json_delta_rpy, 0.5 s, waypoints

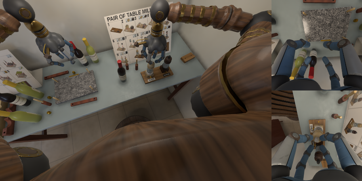R 486 -283 1068, -10 0 -100, 66 -74 -6, 39, tips 0 -30 178, 28 -1 177, 0 29 178, -29 0 178. L 651 252 1099, 0 0 -100, -66 75 0, 68, tips 0 44 179, 44 0 179, 0 -44 179, -44 0 179. Base. Camera 91 -20 1621, 36 -13 -92, -34 -94 0

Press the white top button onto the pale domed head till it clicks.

{"right": {"position": {"x": -0.1, "y": 1.0, "z": 62.5}, "rotation": {"roll": 1.5, "pitch": 0.1, "yaw": 15.9}, "grip": 0.30, "thumb": {"thumb_x": 0.0, "thumb_y": -9.5, "thumb_z": 0.5}, "index": {"index_x": 11.1, "index_y": 1.0, "index_z": 0.6}, "middle": {"middle_x": 0.0, "middle_y": 11.1, "middle_z": 0.6}, "ring": {"ring_x": -11.1, "ring_y": 0.6, "ring_z": 0.4}}, "left": {"position": {"x": 0.1, "y": 0.1, "z": -0.2}, "thumb": {"thumb_x": 0.0, "thumb_y": 0.1, "thumb_z": 0.0}, "index": {"index_x": 0.3, "index_y": 0.0, "index_z": -0.1}, "middle": {"middle_x": 0.0, "middle_y": 0.2, "middle_z": -0.1}, "ring": {"ring_x": -0.3, "ring_y": 0.0, "ring_z": -0.1}}, "base": {"forward": 0.0, "left": 0.1, "turn_left": 0.0}}
